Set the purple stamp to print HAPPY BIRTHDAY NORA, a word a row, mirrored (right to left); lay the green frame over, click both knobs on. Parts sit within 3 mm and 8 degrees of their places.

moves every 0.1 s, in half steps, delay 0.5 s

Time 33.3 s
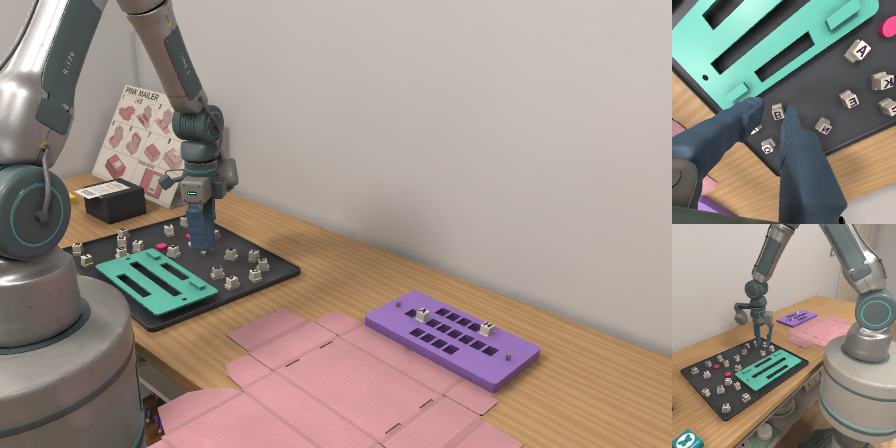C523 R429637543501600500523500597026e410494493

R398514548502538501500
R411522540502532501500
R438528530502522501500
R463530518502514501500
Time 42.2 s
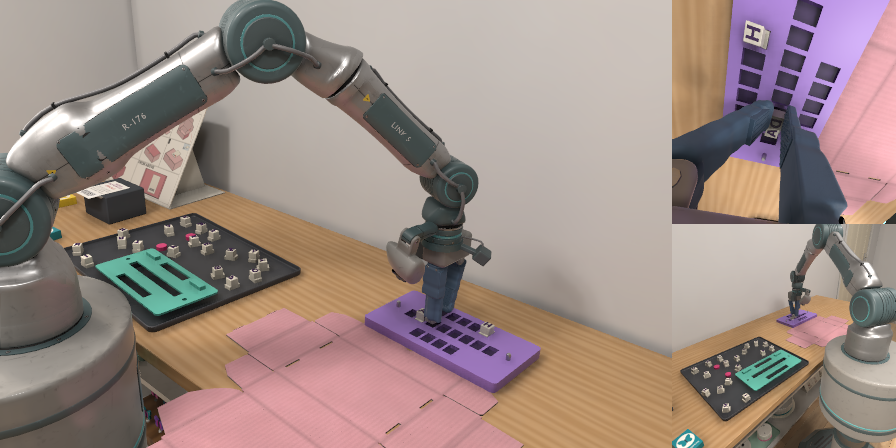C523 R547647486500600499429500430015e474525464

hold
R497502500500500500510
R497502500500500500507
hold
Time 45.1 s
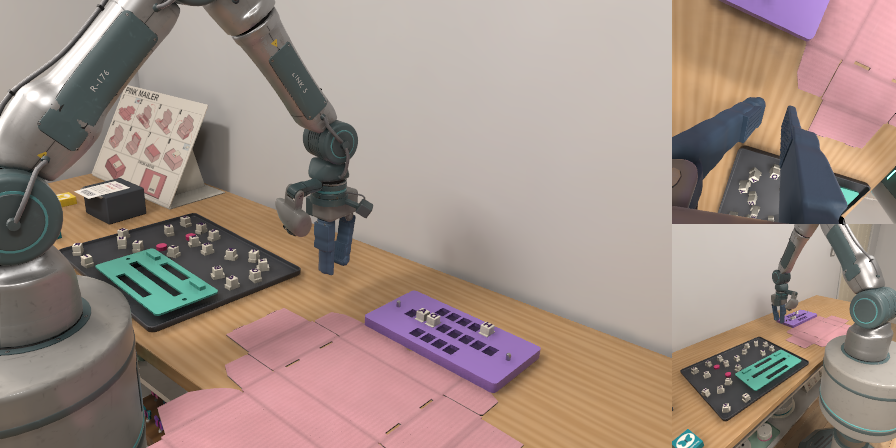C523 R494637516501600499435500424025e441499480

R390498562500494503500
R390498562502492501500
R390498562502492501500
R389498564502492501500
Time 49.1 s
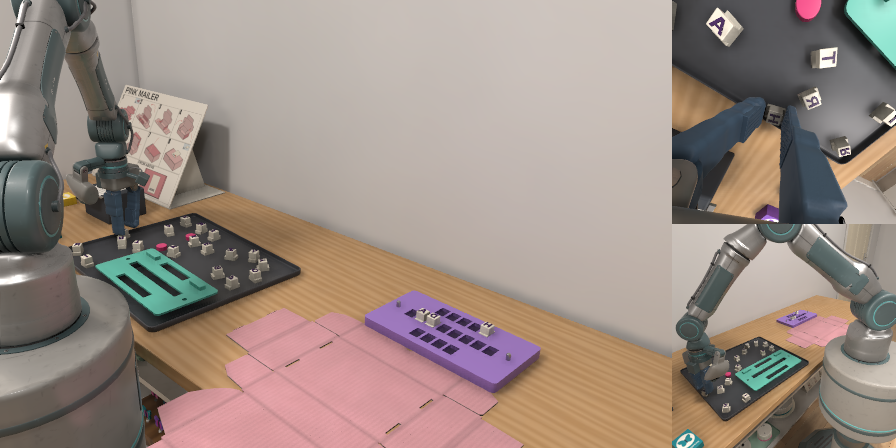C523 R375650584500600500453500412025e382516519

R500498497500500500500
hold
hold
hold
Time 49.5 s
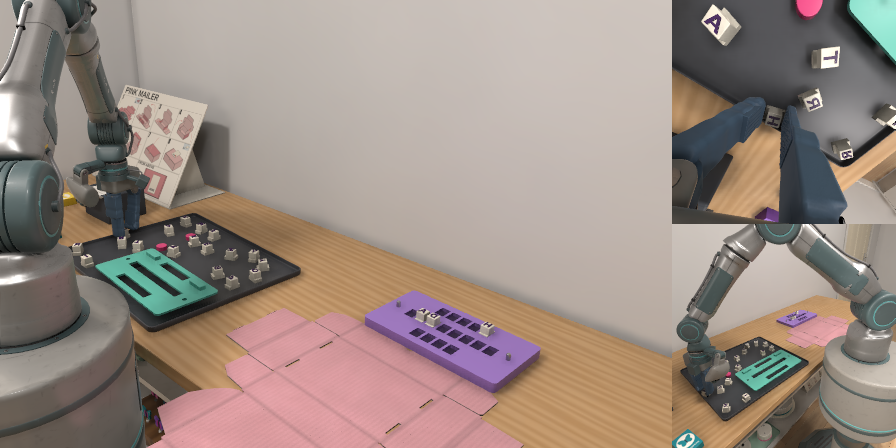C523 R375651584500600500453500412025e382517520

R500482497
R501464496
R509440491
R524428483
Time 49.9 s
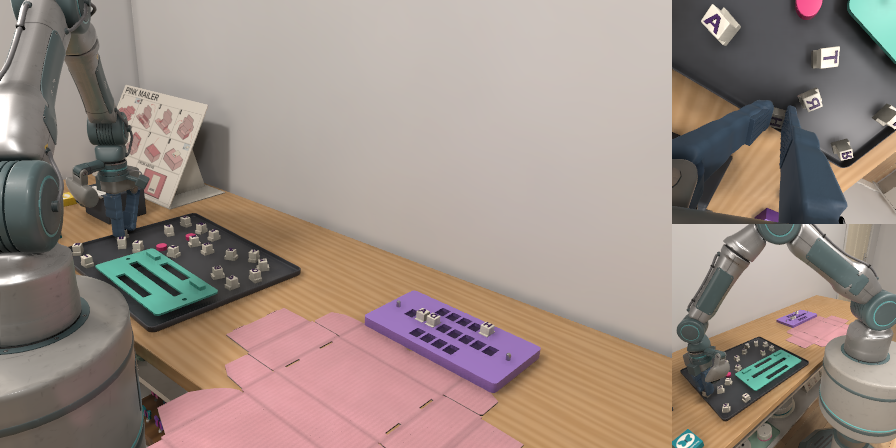C523 R375651584500600500453500412015e382517520

R559432465500502500500
R591448444500504500500
R609466435500506500500
R613482430
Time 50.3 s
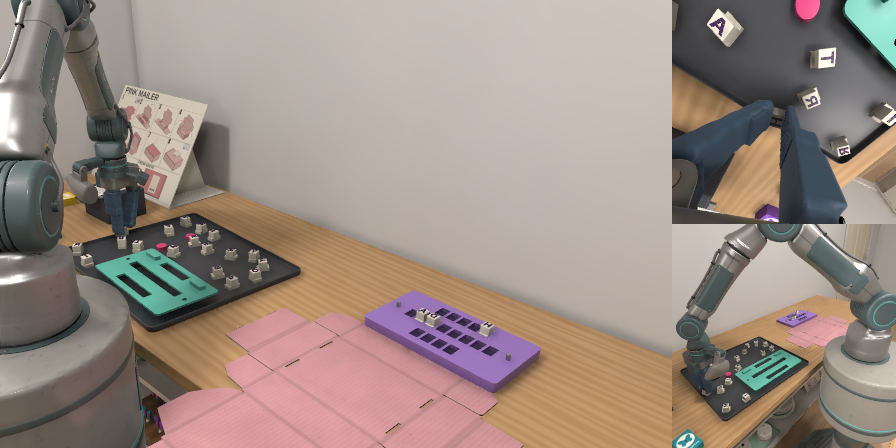C523 R375647584500600500453500412015e382512516

R613492430498504499500
R614496431498506499500
R614498431498506499500
R615498430500506497500
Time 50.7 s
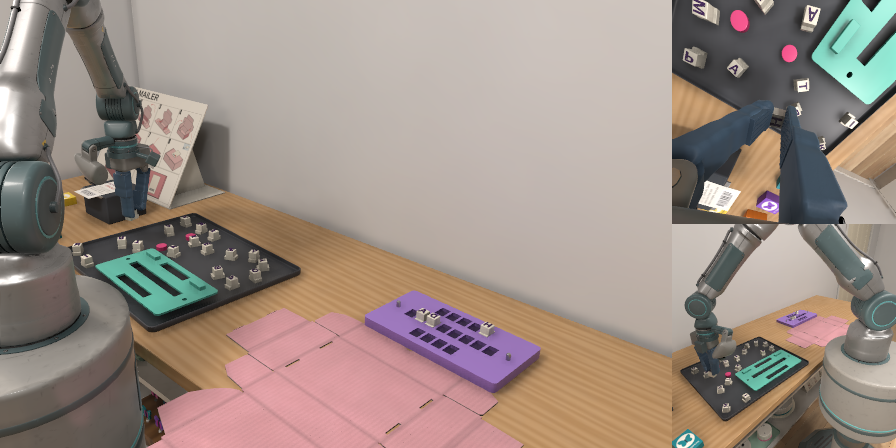C523 R390634575499600501451500413015e392501506

R615498430500506497500
R614498431500506497500
R614498431498506499500
R615498430498508499500
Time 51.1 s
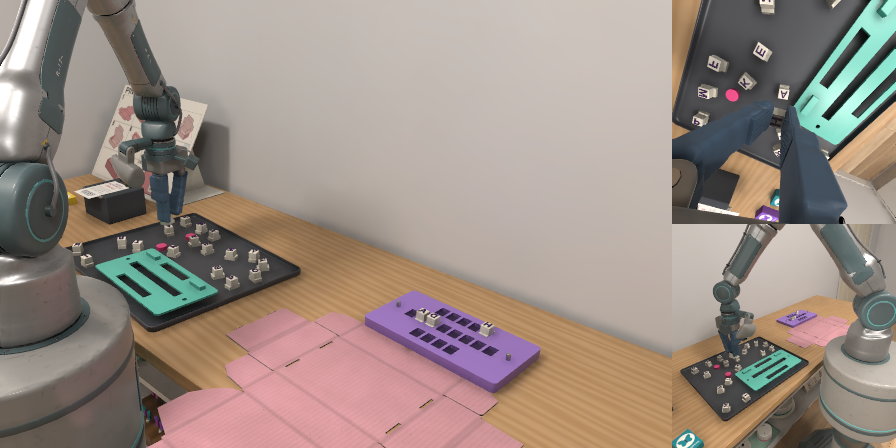C523 R415633561499600500448500414015e404496498

R617500431500508497500
R616500432500506497500
R616498432500506497500
R616498432498508496500
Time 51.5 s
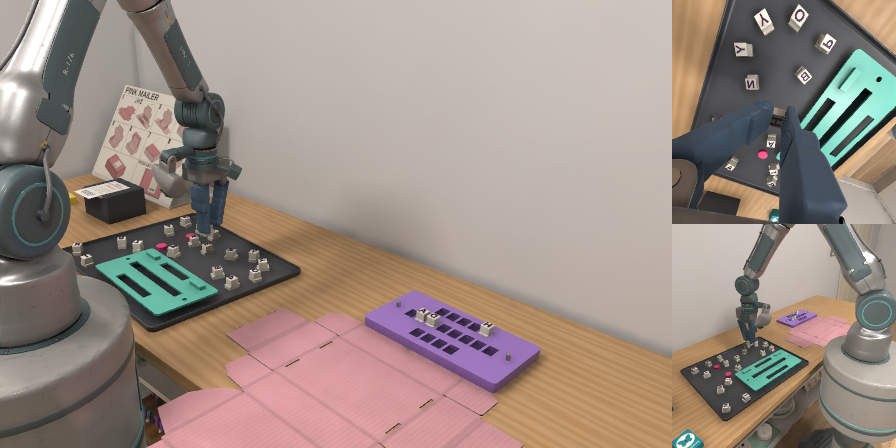C523 R440633547499600501444500417015e417494491

R617500431497508498500
R617500431498506499500
R618498434500506497500
R616498432500506497500
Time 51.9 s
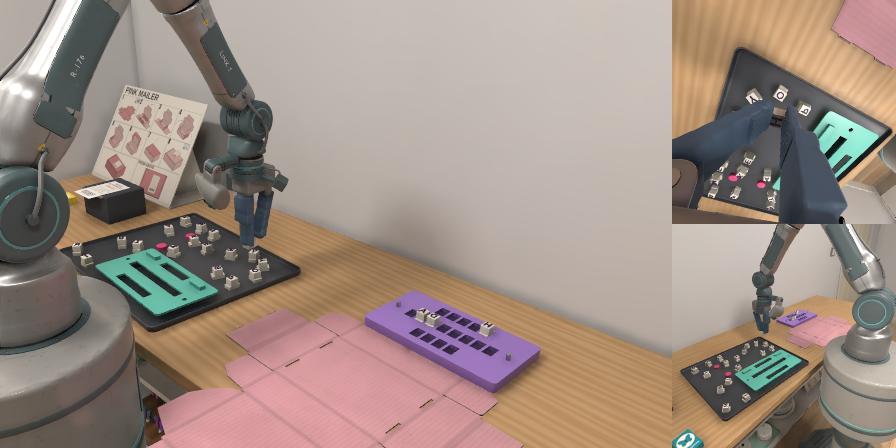C523 R465633532499600501440500420015e429495484

R616498432500506497500
R619500432498506499500
R618500434498506499500
R616500432500506497500
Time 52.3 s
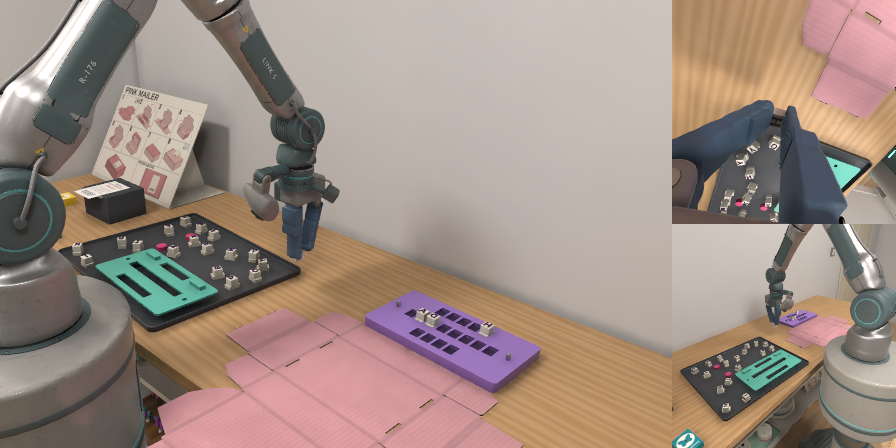C523 R490633517499600500436499423015e441498477

R616502432500504497500
R615508434500504497500
R603516440
R586522451500502497500
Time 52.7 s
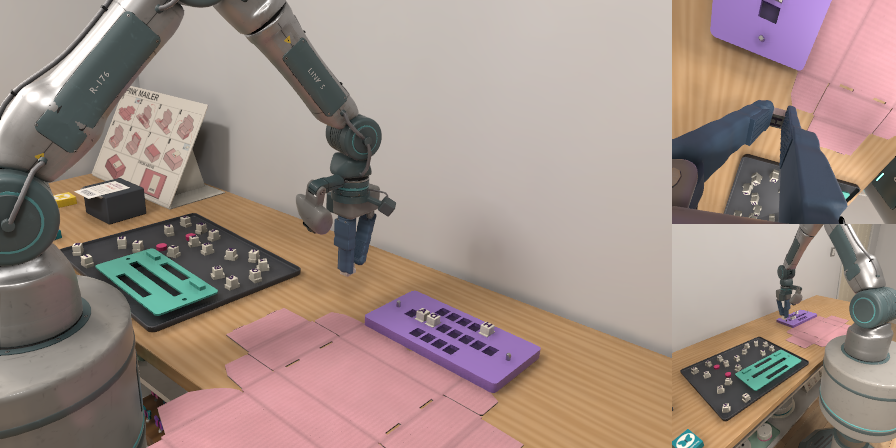C523 R515633503499600500433499426015e455505470

R557526467500502497500
R533530481
R513522495
R503514500
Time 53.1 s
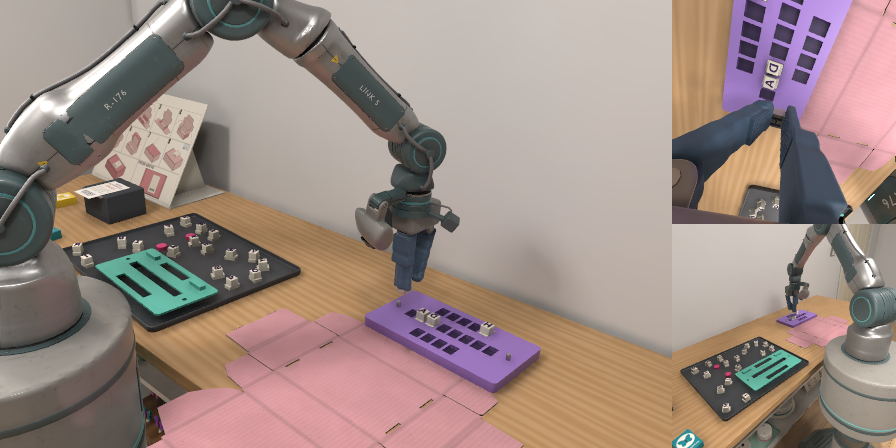C523 R540634488499600500430499429015e468516463

R499504502
hold
R497498500
hold
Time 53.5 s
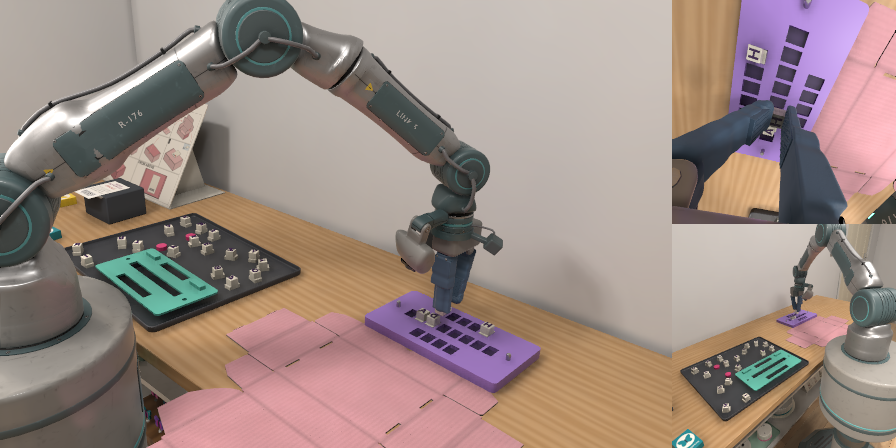C523 R551640482500600500429500429015e474524461

hold
hold
hold
R496498502
hold
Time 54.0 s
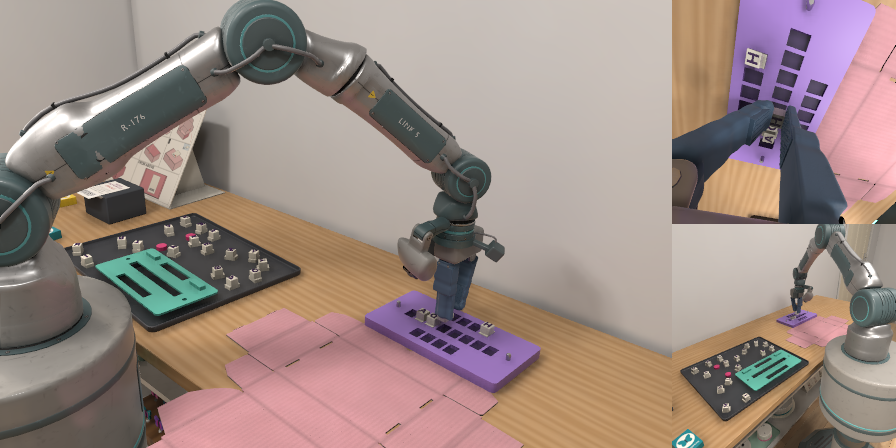C523 R551642482500600500429500429015e474524461

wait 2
R496506499
R496516499
R497520500
R497516500
R497512500
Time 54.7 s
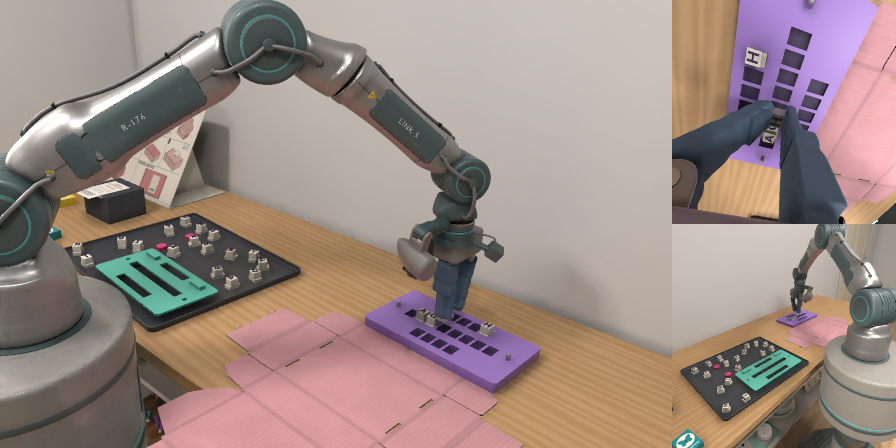C523 R551642482500600500429500429015e474524462

R497510500
R497510500
R497508500500502500500
R497504500
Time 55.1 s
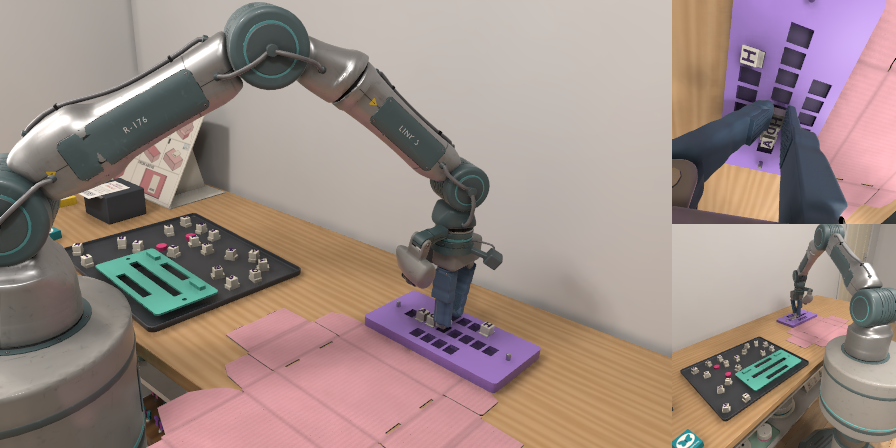C523 R551646482500600500429500429015e475526462

hold
hold
R497500500500500500510
R497500500500500500507
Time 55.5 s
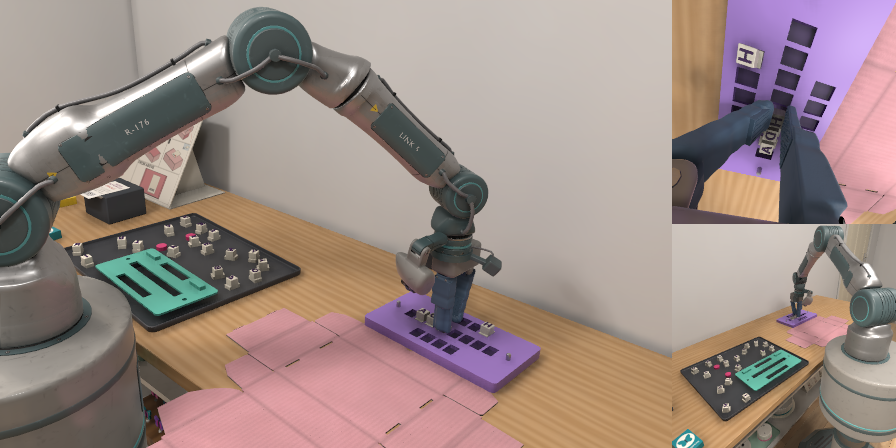C523 R551649482500600500429500430015e476528462

hold
hold
hold
hold
hold
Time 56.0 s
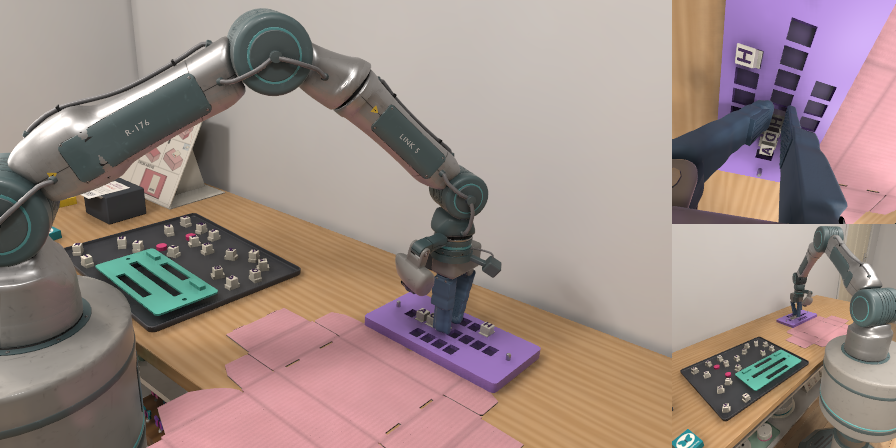C523 R551649482500600499429500430023e476528462

hold
R496494499
R496490499
R497478498
R494468501500500500503
R476456513500504500500
R454452527500508500500
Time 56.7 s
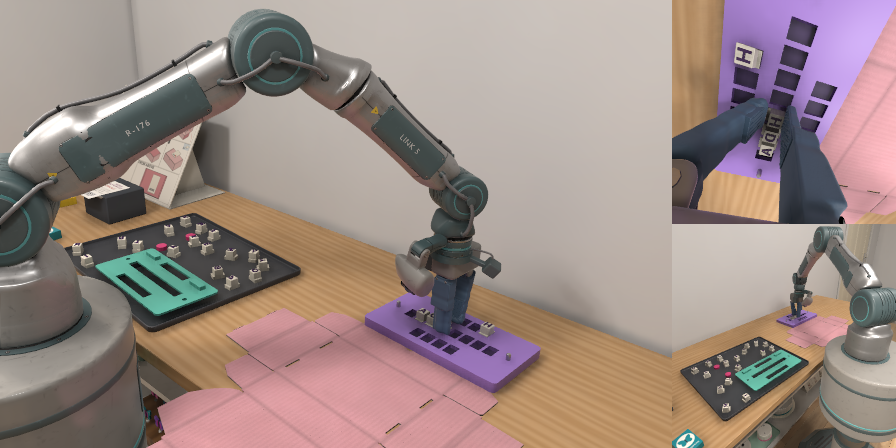C523 R551649482500600500429500430022e476528462

R426458543498512499500
R404472557499516502500
R395484563499520502500
R395492563500522500500
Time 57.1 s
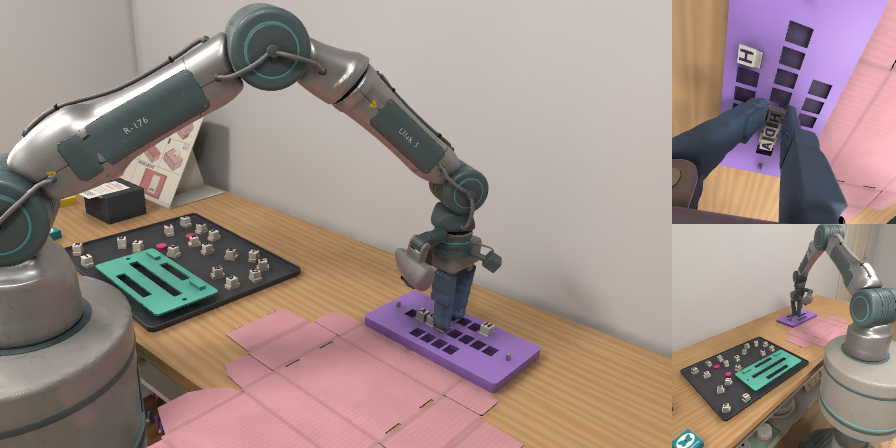C523 R550645482500600500429500430022e473523462

R393494562500524500500
R393496562500524503500
R395498563500526503500
R395498563502528501500
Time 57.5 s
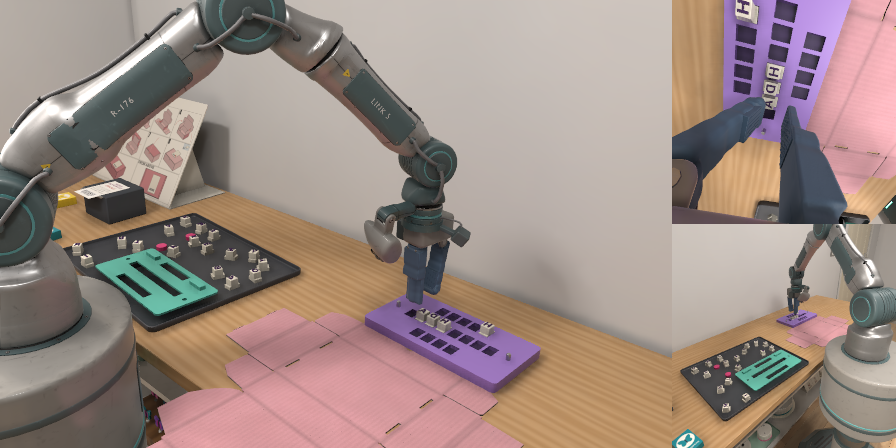C523 R534637492500600499422500438025e462511467

R393498562500530500500
R393498562499530502500
R395498563500530503500
R395498563502530501500
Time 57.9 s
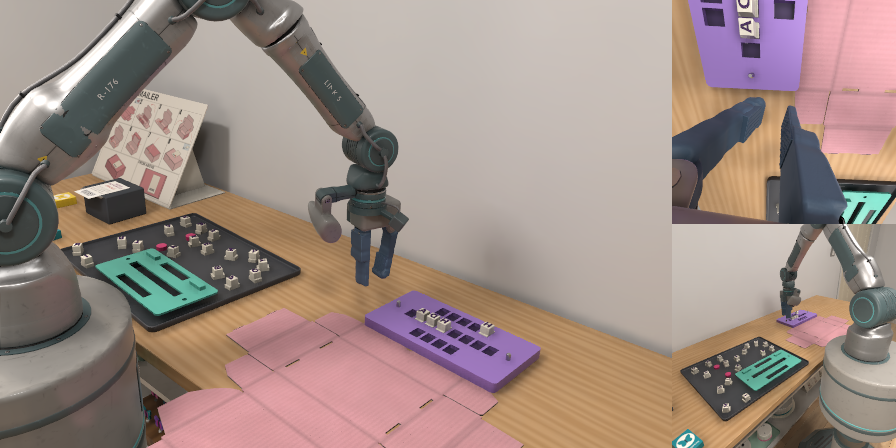C523 R511637506500600499412500453025e451503474

R396496561502530501500
R396498561502530501500
R395498563502530501500
R395498563502528501500
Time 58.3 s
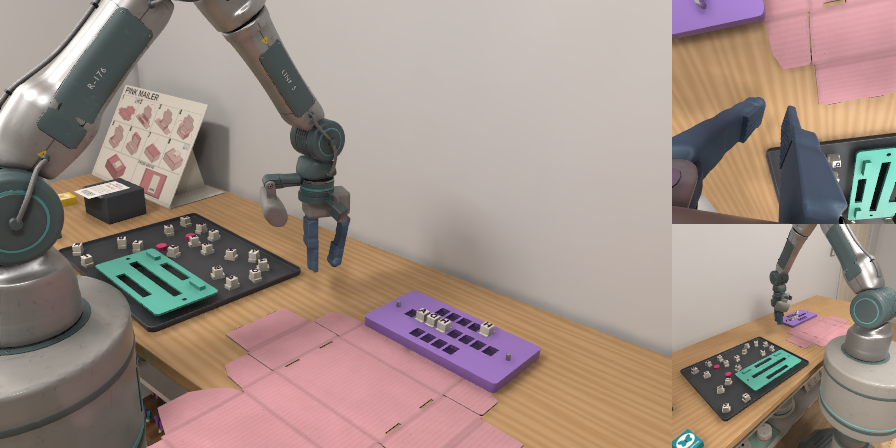C523 R488637519501600499404500474025e439499482

R397498562502528501500
R396498561500528503500
R395498563500526503500
R395500563502524501500
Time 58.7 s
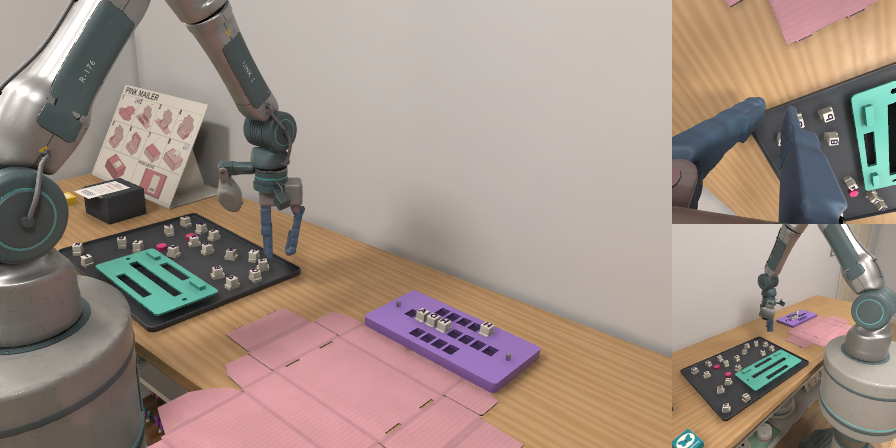C523 R466637533501600499400501496025e427497488

R397502562502522501500
R399506561502522501500
R405514558502518501500
R416520551502514501500
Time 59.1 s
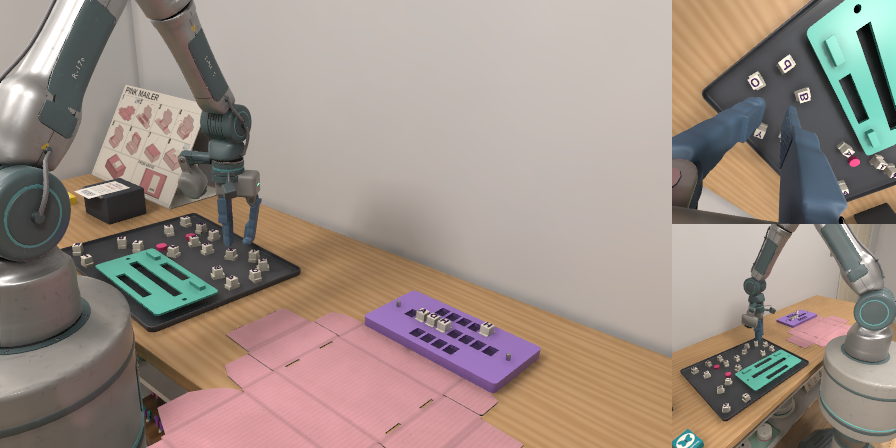C523 R443637547501600499402501517025e416497495

R440526536502510501500
R466528520502506501500
R487522508
R497514500
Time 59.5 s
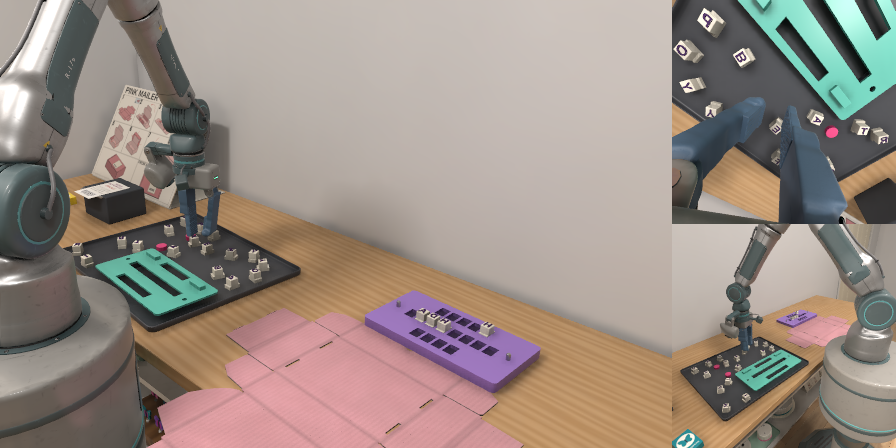C523 R421638560501600499406501534025e405500503

R501506498
hold
hold
hold
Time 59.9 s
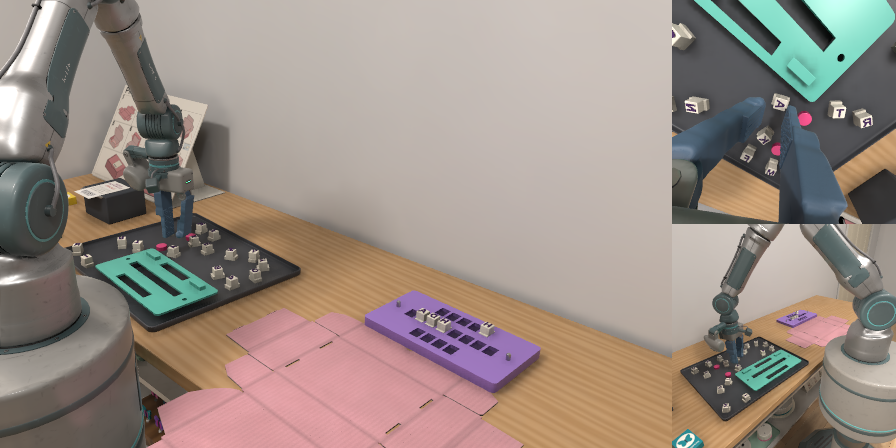C523 R409644567501600499408501540025e400505509

hold
hold
hold
R501498496
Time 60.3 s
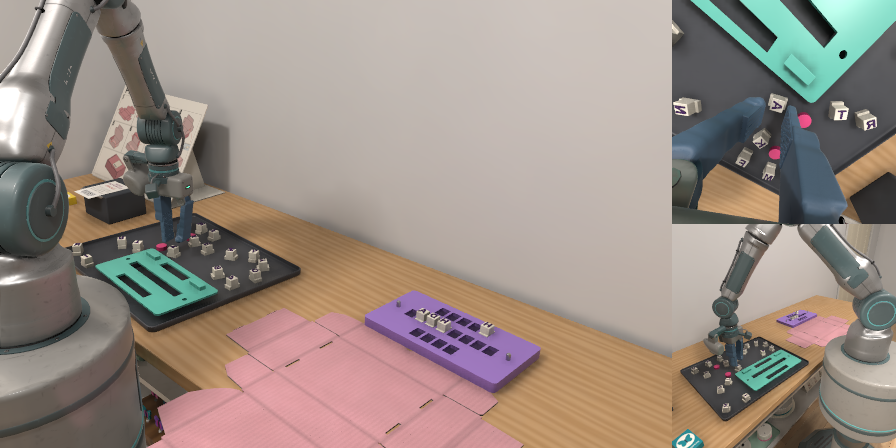C523 R409646567500600500408500540025e401505510

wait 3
R498508499
R498518499
R498520499
R498516499
R500510497
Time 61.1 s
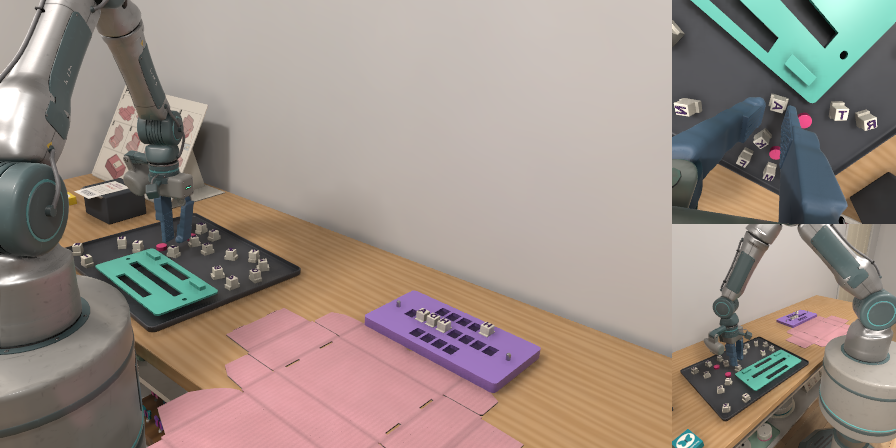C523 R410646567500600500408500540025e401505510

R501506498
hold
hold
R500498497500500500475
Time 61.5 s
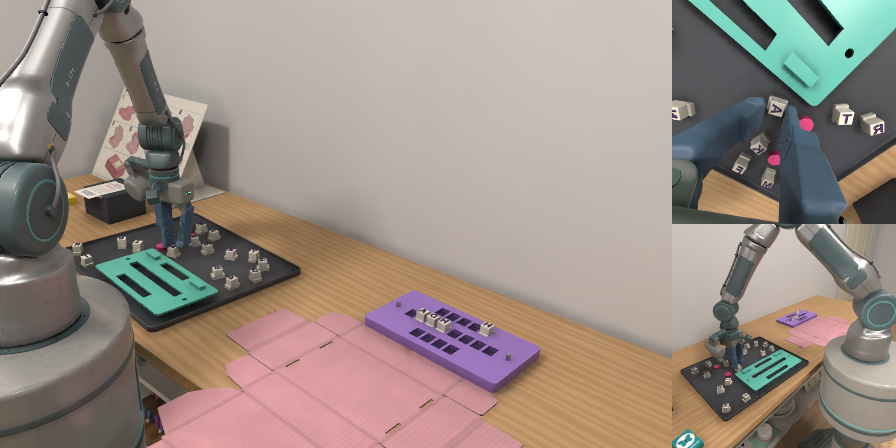C523 R409650567500600500408500540025e401508512

hold
hold
hold
hold
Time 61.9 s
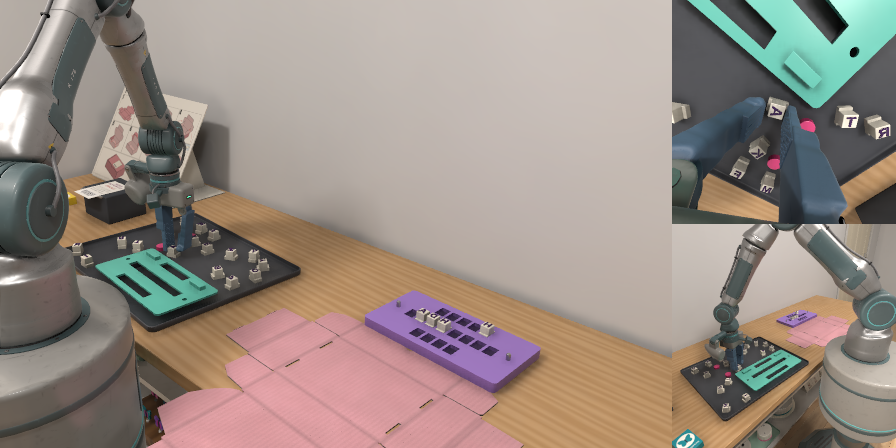C523 R409651567500600500408500540025e401509513

hold
R498482499
R500464497
R509440491502504501500
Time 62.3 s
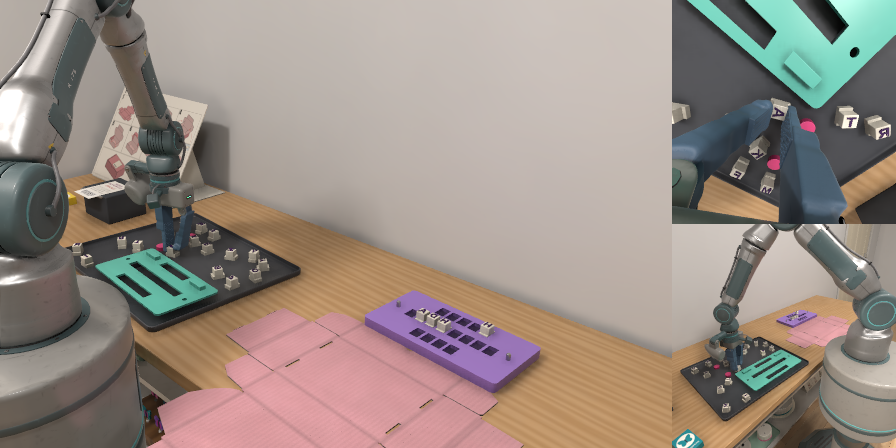C523 R409652567500600500408500540015e401509513

R523428482500510500500
R555432463500520500500
R585448442499530502500
R605466430499536502500
R611480426498540499500
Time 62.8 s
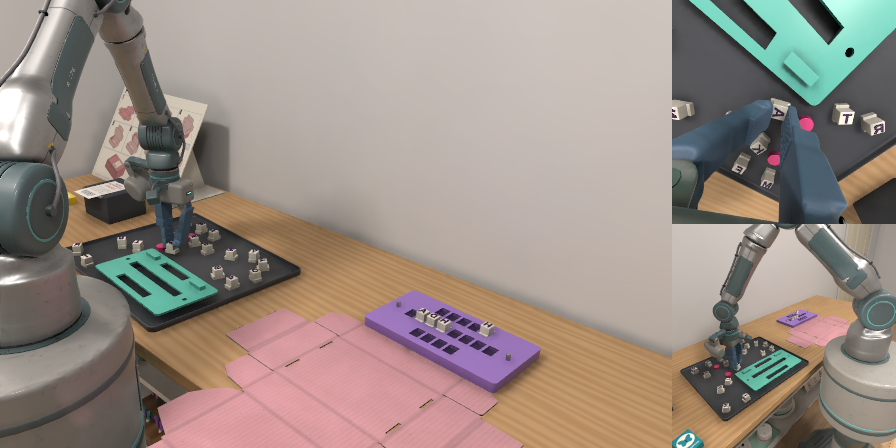C523 R409647567500600500408500540015e401504509

R609492425498544496500
R609496425498548496500
R611498426500550497500
R611500426498552499500
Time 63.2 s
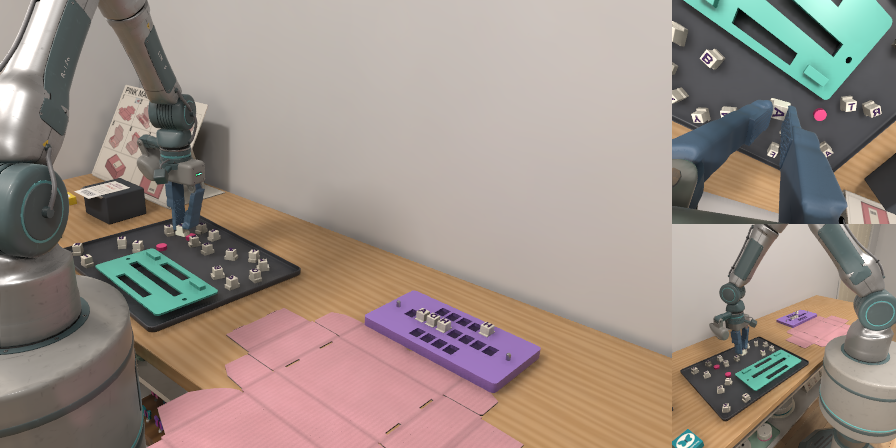C523 R424634558499600501417499555015e409496497

R611500426498552499500
R612498427500554497500
R611498426500556497500
R611500426497556498500
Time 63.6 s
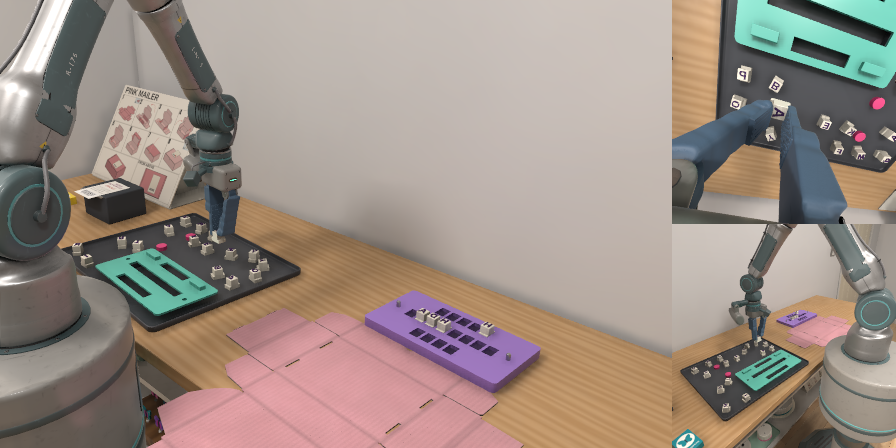C523 R447632542500600500440500580015e420494488

R611500429497556498500
R611498429500554497500
R611498426500552497500
R611500426497552498500
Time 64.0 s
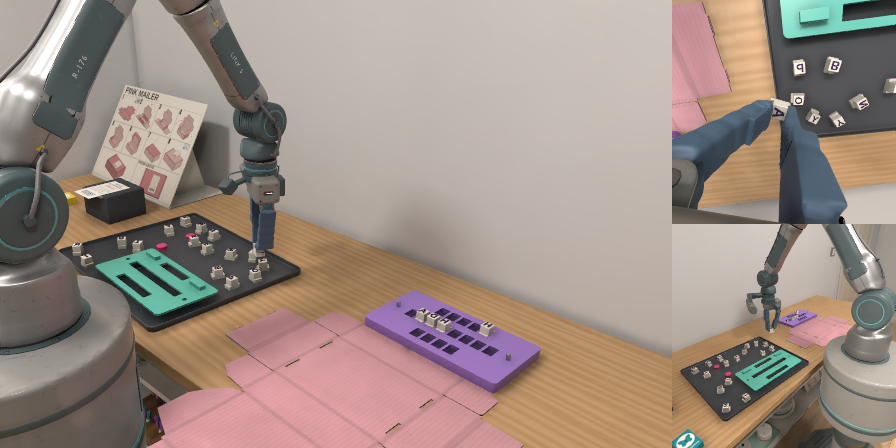C523 R472632527499600501475499597015e432495481

R612500427497550498500
R614500428498546499500
R612504427500544497500
R608508429500540497500
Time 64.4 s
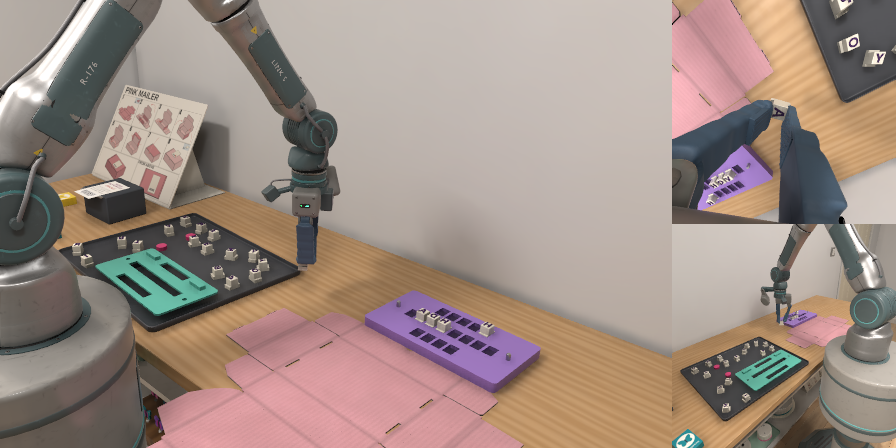C523 R495632511500600501516499599015e444498473

R598516437498532499500
R584522447498526499500
R558530463498518496500
R532530479498510496500
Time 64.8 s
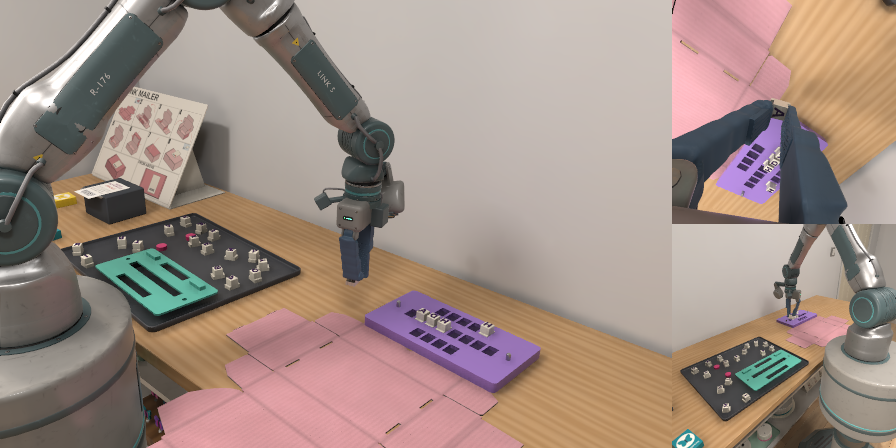C523 R520633496499600500550501587015e457505466

R513522492500504497500
R503512500
R499506502
hold
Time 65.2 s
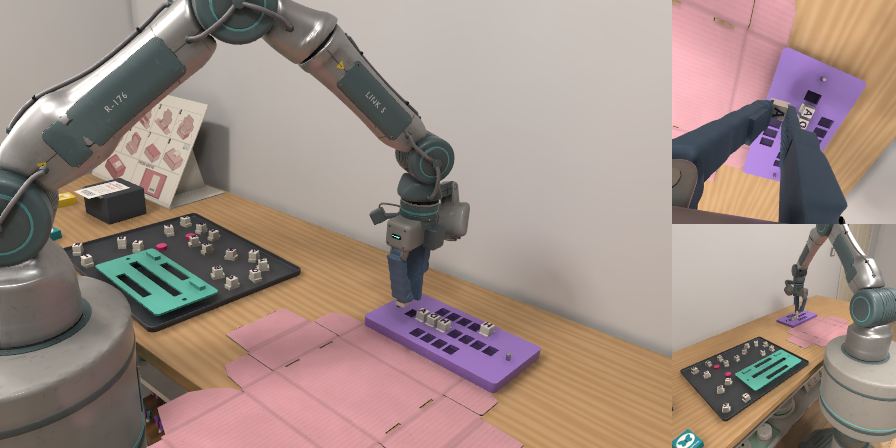C523 R540637483499600500569501573015e468515461

hold
hold
hold
hold
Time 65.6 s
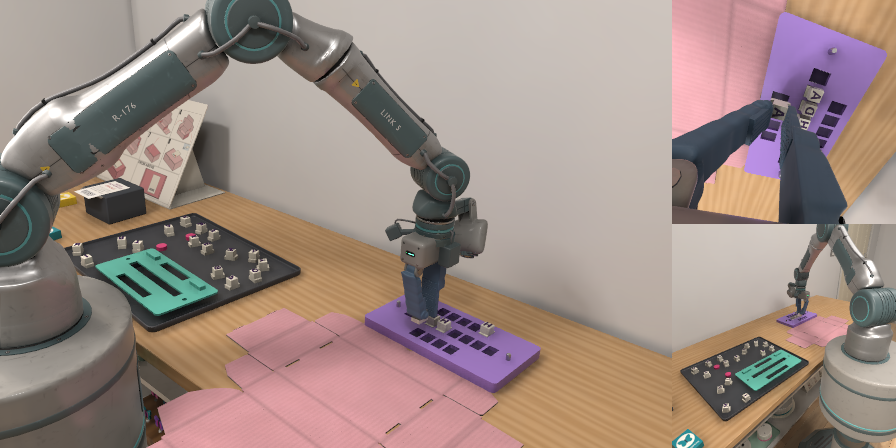C523 R543641481500600499571500571015e470518461

hold
R495498504
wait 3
R496506499
R496514499
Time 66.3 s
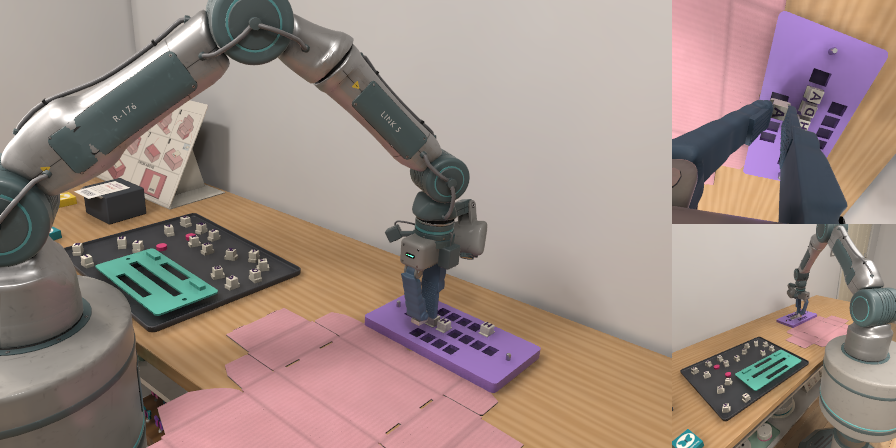C523 R543642481500600500571500571015e470518461

R496516499
R497512500
R497508500
R497504500
hold
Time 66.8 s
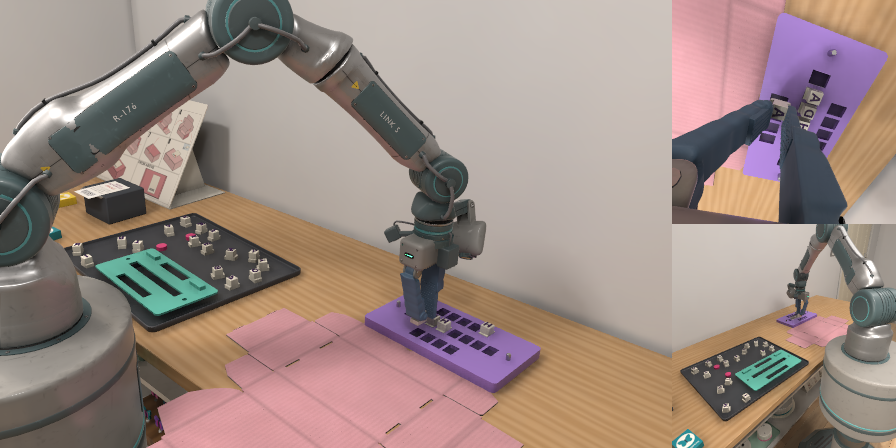C523 R542643481500600500571500571015e470519461

hold
hold
R498498499
R498500499
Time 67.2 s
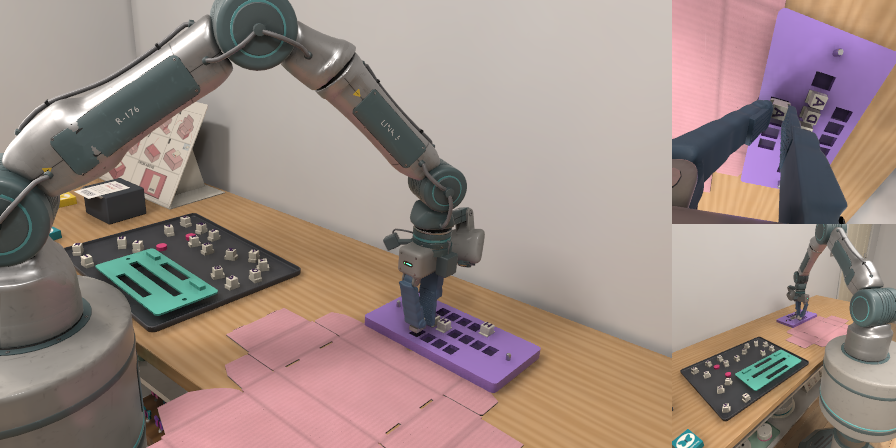C523 R542646481500600499571500571015e471520462

R498504499
R497504500
R497504500
R497506500
R497506500
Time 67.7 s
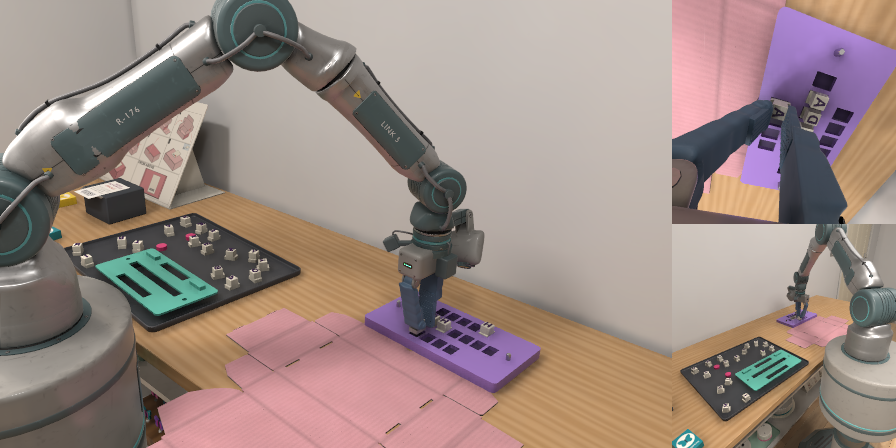C523 R542647481500600500571500571015e471520462

R497504500
hold
hold
R497498500500500500510
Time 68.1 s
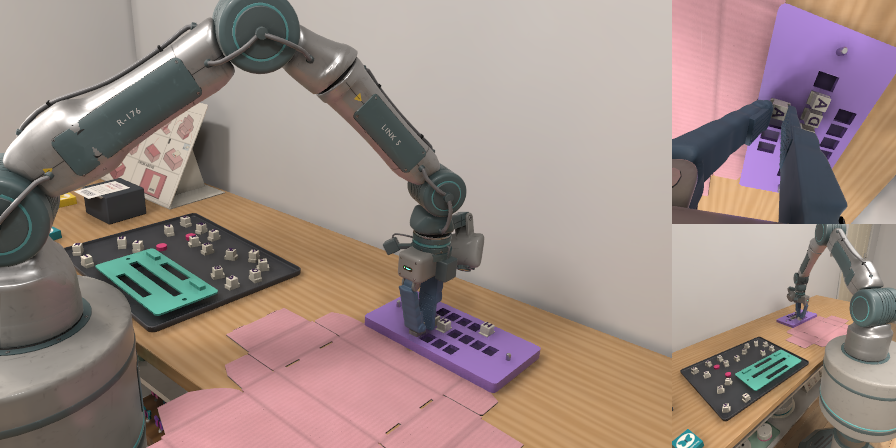C523 R542648481500600500571500571015e472521462

R497498500500500500506
hold
hold
hold
hold
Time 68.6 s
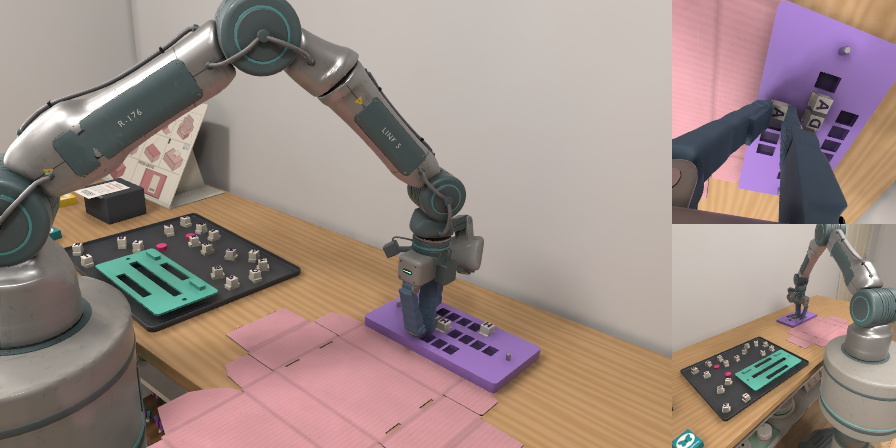C523 R542649481501600500571500571015e472522462

R499494502
R499490502
R499480502
R496468502498500499504
R476456513498498499500
R454452527500496500500
